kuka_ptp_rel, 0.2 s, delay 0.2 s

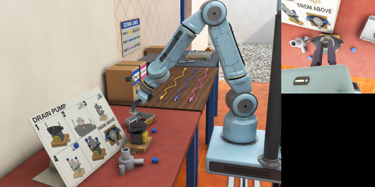R joints -18 14 -3 130 -125 0 -53, 515 129 190, 58 15 -80, 25 -97 0, 14. Torso joints 545. Base. Camera 51 1283 643, 33 -89 -30, -94 -33 -5

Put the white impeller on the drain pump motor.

PTP_REL {A1 1.67, A2 0.38, A3 2.34, A4 0.53, A5 -1.93, A6 1.42, A7 1.37}
GRIP(0.0)
